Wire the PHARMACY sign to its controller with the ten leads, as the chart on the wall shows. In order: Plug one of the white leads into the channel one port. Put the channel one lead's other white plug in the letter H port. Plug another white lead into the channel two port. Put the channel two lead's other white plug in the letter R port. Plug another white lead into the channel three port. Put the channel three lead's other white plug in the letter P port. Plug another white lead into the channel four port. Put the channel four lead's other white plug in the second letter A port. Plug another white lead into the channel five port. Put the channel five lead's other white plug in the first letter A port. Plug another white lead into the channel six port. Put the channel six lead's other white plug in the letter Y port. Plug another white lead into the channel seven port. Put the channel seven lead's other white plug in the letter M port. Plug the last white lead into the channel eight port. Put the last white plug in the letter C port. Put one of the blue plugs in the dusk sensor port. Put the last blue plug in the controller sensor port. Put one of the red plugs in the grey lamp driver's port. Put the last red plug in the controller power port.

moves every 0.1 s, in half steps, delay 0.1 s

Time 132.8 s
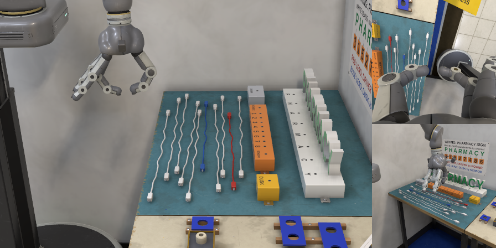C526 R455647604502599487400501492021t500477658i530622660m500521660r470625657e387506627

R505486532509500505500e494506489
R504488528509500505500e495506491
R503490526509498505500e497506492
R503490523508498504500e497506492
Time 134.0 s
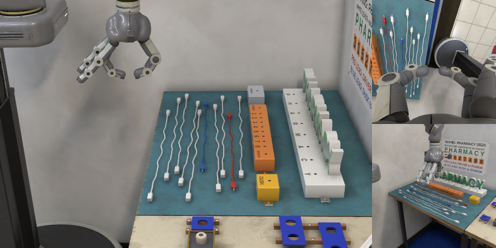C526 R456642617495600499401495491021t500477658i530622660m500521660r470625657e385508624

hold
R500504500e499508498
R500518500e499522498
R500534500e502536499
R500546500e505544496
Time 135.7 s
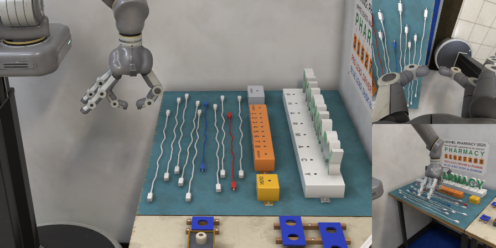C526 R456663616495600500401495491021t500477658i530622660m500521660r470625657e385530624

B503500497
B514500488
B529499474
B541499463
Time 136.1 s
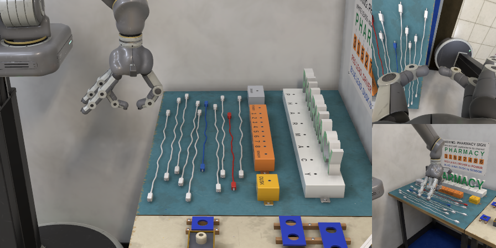C526 R457663616495600500400495492021t500477658i530622660m500521660r470625657e387530623

R503502498 B545498461
B540499465
B528499477
B512500490
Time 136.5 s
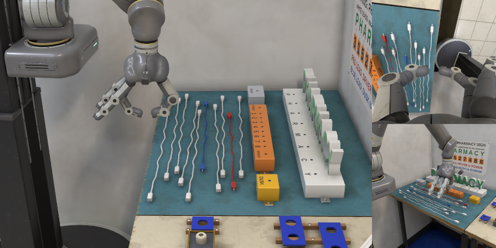C526 R468664602495600500400495504021t500477658i530622660m500521660r470625657e398530619

R497498502
hold
hold
hold
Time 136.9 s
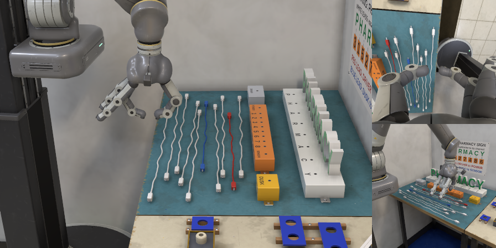C526 R469663600495600500400495506021t500477658i530622660m500521660r470625657e400530618

hold
R498500501
hold
hold
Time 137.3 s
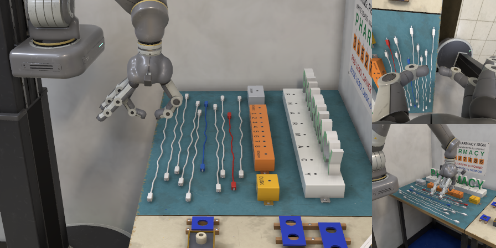C526 R469663600495600500400495505021t500477658i530622660m500521660r470625657e400530618

hold
R523506507500494500500
R550512512500486500500
R572518514500480500500
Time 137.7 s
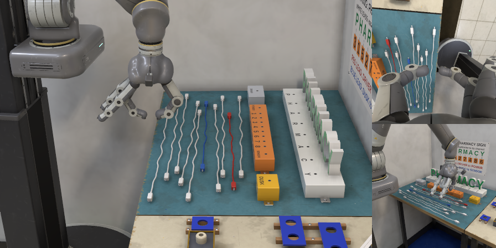C526 R471664601495600500400495504021t500477658i530622660m500521660r470625657e402531617

R586520519500476500500
R590522521500474500500
R590526521497474500500
R585538520499478498500
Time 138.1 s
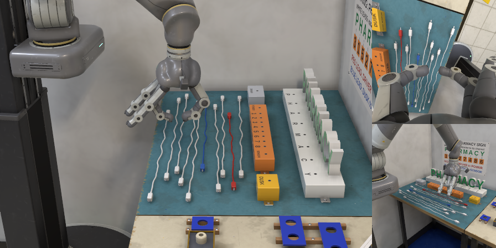C526 R487668604495600500401495488021t500477658i530622660m500521660r470625657e415539610

R576548519499480498500
R568562515499484498500e565562476
R558572513499488498500e561566477
R550576512499492498500
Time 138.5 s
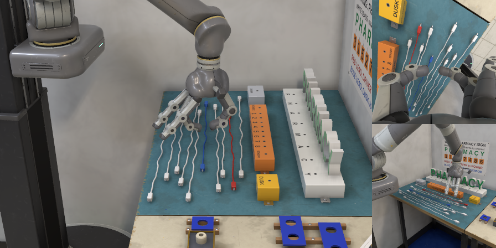C526 R507679609494600499405494471021t500477658i530622660m500521660r470625657e431552604

R539576510499494498500
R523574507
R511568501
R502558499499500496500
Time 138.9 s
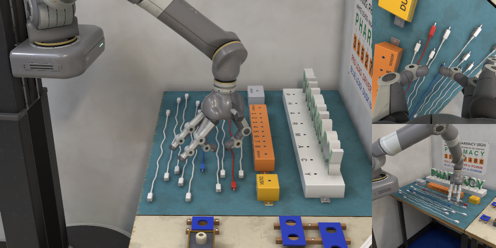C526 R515694611493600498406493466021t500477658i530622660m500521660r470625657e443565602

R499544498
R500524500
R500506500
R499500498500500500500
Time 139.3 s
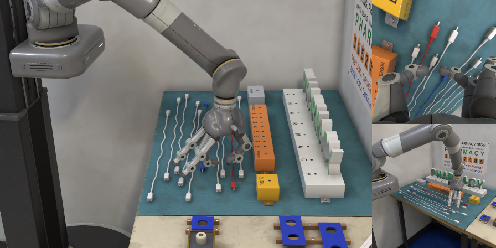C526 R516706611495600498406495466021t500477658i530622660m500521660r470625657e447571600

hold
R500500500
R501502502
R500514500
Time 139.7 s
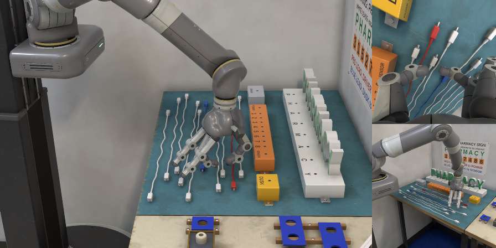C526 R516706611495600498406495466021t500477658i530622660m500521660r470625657e446571600

R500528500500502500500
R500532500
R500528500
R500516500
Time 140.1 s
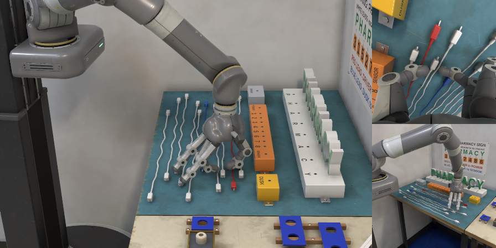C526 R516711611495600499406495466021t500477658i530622660m500521660r470625657e448575600

hold
hold
Rt500504500i500503497m500496500
Rt500505500m500495500
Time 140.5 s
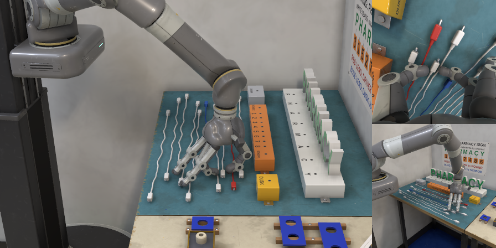C526 R516713611495600498406495466021t500477658i530622660m500521660r470625657e449576600

hold
Rt500504500m500495500
Rt500499500m500500501
Rt500501499i500503498m500497499r500498502
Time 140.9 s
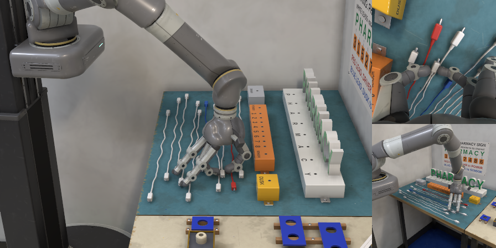C526 R516713611495600498406495466013t500481658i530621660m500517660r470625657e449576600

Rt500503498i500498501m500494497r500493506
Ri500493505r500493506
R500500500i500492506r500492506
R499484498i500492506r500492506e493492498
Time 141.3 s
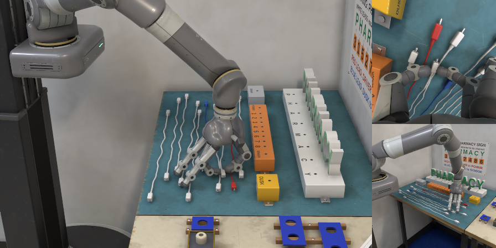C526 R516713611495600498406495466011t500481657i530620661m500515659r470621660e449576600

R496470498498502501500i500492505r500492506e487482500
R486468496499512506500t500503499i500492505m500495498r500492505
R474476493499524511500i500492505r500492505
R463486486496536518500i500492505r500492505
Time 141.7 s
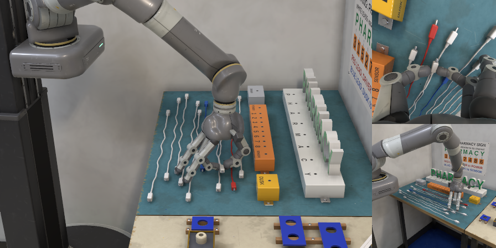C526 R515708610493600498405493470010t500481657i530609669m500515659r470610668e447573600

R455496485497544522500i500492505r500492505
R458506485498540520500i500492504r500492504
R470514488498528514500
R484524492499514508500
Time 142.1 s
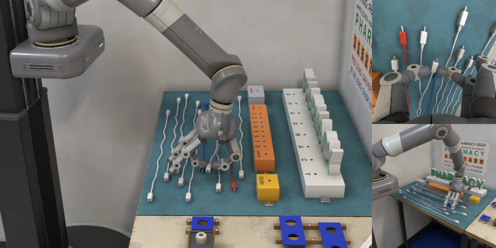C526 R505707607480598500402480500010t500481657i530599674m500514659r470600674e449570603

R493528498i500497501r500497501
R500516500500500503500
hold
R500502500500500500500
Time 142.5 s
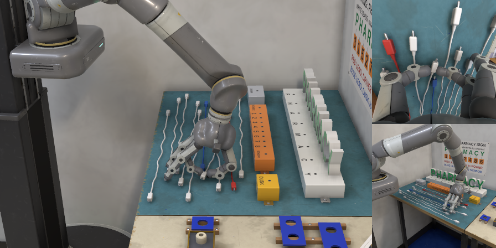C526 R503711606476597501403476506010t500481657i530595676m500514659r470596676e451574602

R500502500
Rt500503499i500501500
Rt500501499i500508496m500498499r500507497
Rt500498500i500517491m500503500r500520489
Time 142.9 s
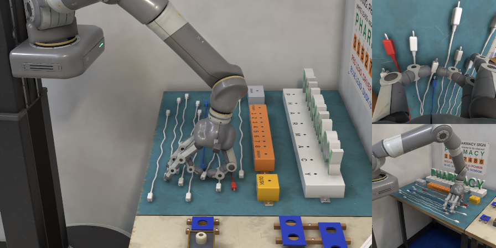C526 R503711606476597501403476506010t500482657i530595676m500515659r470595676e451574602

Rt500496501i500522487m500506501r500522486
Rt500495501i500521485m500506501r500522484
Rt500495501i500514489
Rt500495501i500508493m500502500
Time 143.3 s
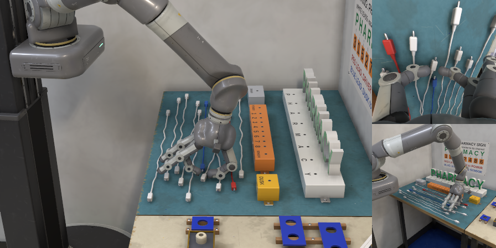C526 R503711606476597501403476506018t500479657i530619662m500520660r470620660e451574602

Rr500502498
hold
Rt500497501
hold
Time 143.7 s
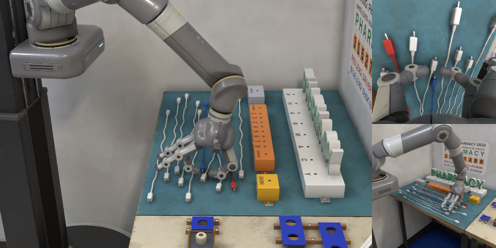C526 R503711606476597501403476506021t500477657i530624657m500521660r470624657e451574602

hold
R500492500500502497500t500497502
R499482498499508493500
R495486497496516482500t500499501
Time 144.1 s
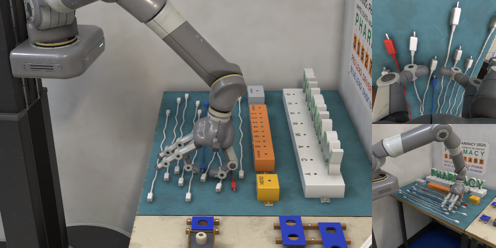C526 R503710606478598502403478507023t500475658i530624657m500521660r470624657e450573602

R493498495495522474500t500502499
R495506494496522472500
R498510494498518478500
R499518498499510488500
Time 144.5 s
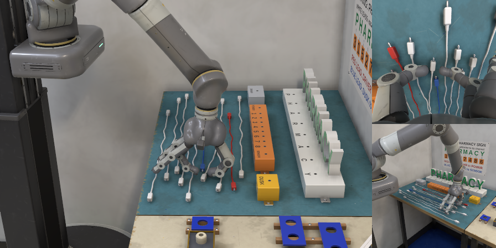C526 R503710605496600500403496523022t500476658i530625657m500521660r470624657e443565602

R497522500499504496500t500501500
R498516501
hold
Rm500499500
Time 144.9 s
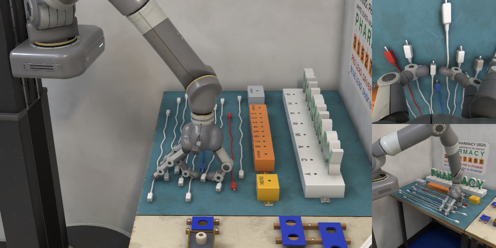C526 R502713605499600500403499526022t500477658i530625657m500522660r470624657e443566601

hold
Rt500504500m500496500
hold
Rt500504500m500495500
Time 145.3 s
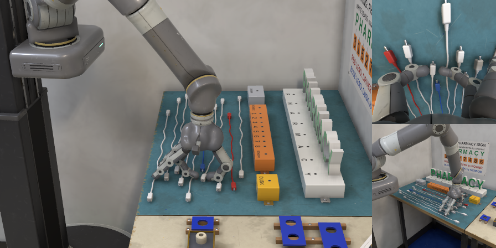C526 R502713605499600500403499526019t500478658i530625657m500520660r470624657e443566601

Rt500504500m500495500
hold
Rt500503500m500495500
Rt500499500m500499500
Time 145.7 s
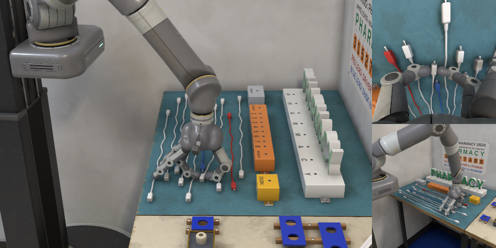C526 R502713605499600500403499526011t500482658i530625657m500516660r470624657e443566601

Rt500501499i500497503m500496498r500497503
R502500499t500503498i500493506m500494497r500494505
R503484500i500493506r500493506
R504466499i500492506r500492506
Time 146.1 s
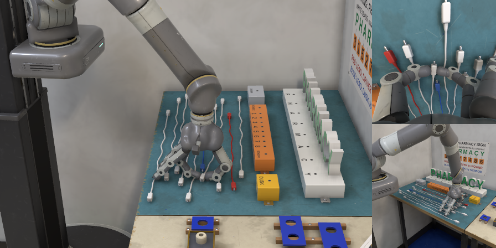C526 R502713605499600500403499526009t500482657i530620661m500515659r470621660e443566601

R512442503500496500500i500492506m500495498r500492506e480472503
R525424503500494500500i500492506r500492506
R537418504501490502500i500492505r500492505
R551420506500484503500i500492505r500492505
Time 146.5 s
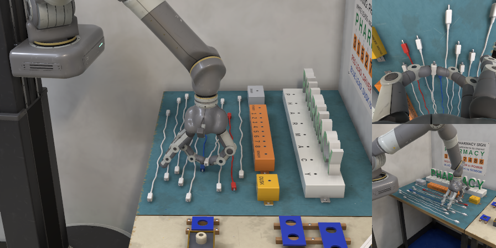C526 R506699605499600500403500523009t500482657i530611668m500514659r470611667e439559603

R571444510500474503500i500492505r500492505
R594468512501464504500i500492505r500492505
R605484514501456504500i500493504r500492504
R607492513500456503500r500493503
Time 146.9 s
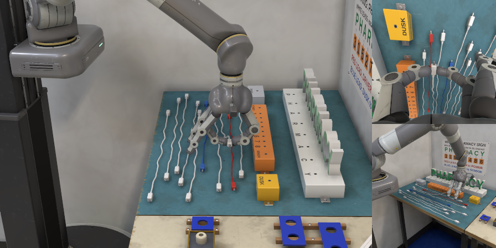C526 R524688607497600500400497500009t500482657i530602674m500514659r470602673e444560605

R602498513500458503500
R597506513498460501500t500503499i500498501r500497502
R577532510500474500500
R553554506499488498500
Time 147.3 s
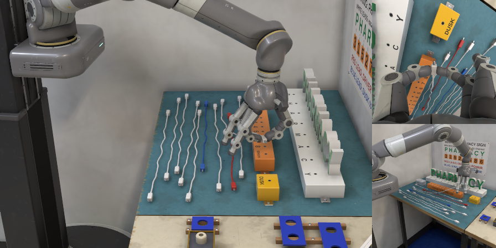C526 R546689610494600499405494469009t500482657i530598675m500514659r470596676e459574609

R532558502
R521548501
R511528501
R503510500
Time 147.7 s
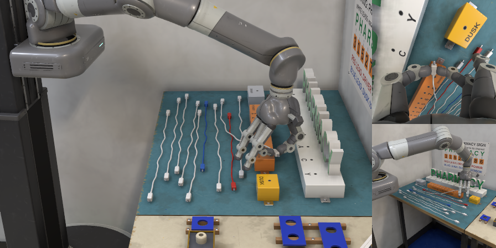C526 R553700611494600498406494466009t500482657i530597676m500514660r470595677e467586612

hold
hold
R503512500
R503524500
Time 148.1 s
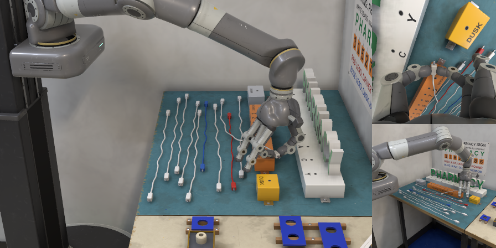C526 R553700611495600498406495467009t500482657i530597676m500514660r470595677e468587612

R502524499
R500520497499500498500
R498520501496500498500
R499520506493500498500
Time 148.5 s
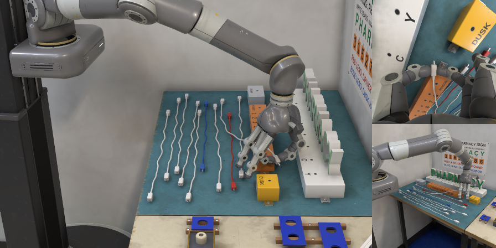C526 R553705610496600497406495467009t500482657i530597676m500514659r470595677e469590612

R499514508489500496500e505494506
R497506510489500496500
hold
hold
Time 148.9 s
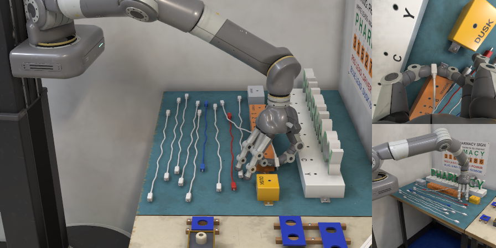C526 R553707611497600490406494467009t500482657i530597676m500514659r470597676e470589614

hold
R502488496t500504498i500501499m500492496r500500499
R504470489499500498500t500510495i500503498m500484491r500503498
R504442489t500515491m500476485
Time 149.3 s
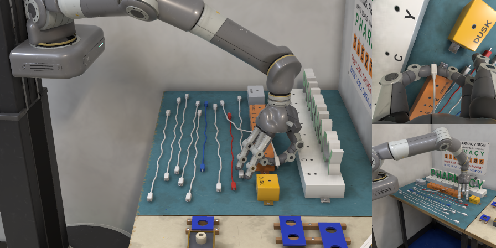C526 R553706611497600490406494467008t500482657i530598675m500514659r470596676e470588614

R500422503502500499500t500516490i500499500m500476484r500501500
R492420535506498501500t500516491i500497501m500475484r500497501
R482432565509496505500i500496502r500496502
R479442583511496507500
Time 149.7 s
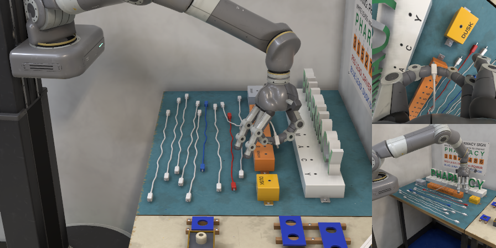C526 R552690615498600492406495466007t500484657i530597675m500513659r470597675e466578614

R477450590512496506500i500498501r500498501
R475464594513496507500
R476480598515496509500
R477494603516494508500e503508498
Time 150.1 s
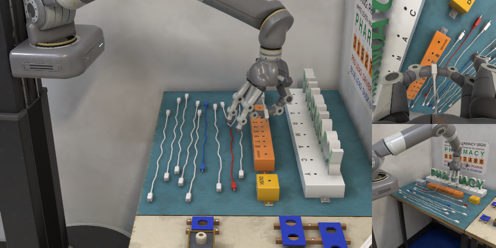C526 R547680636494600501407495462006t500484657i530595676m500513659r470595676e464569617

R475500604515494506500e504522489
R472500601515496506500e509518498
R477500603516496508500e513514507
R485504604515494506500e522532505
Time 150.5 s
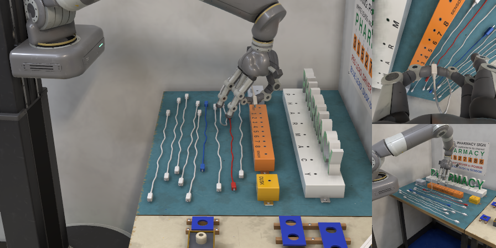C526 R542680656490599510409495459006t500484657i530595676m500513659r470595676e465570617

R498508601512494506500e530540512
R526514591509496505500e546548532
R552524582507498502500e555568541
R551542562504500502500e548570538
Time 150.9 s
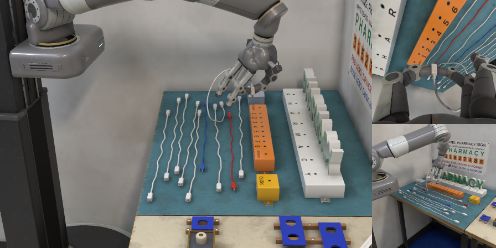C526 R544682680485597519411495455006t500484657i530595676m500513659r470595676e472578621

R537552540503500500500e539562533
R519552521e522546518
R505548506e509530505
R500528497e502512499
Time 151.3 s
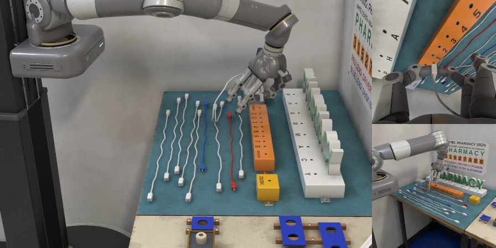C526 R551693688483596520411494454006t500484657i530595676m500513659r470595676e481592629

hold
hold
hold
hold
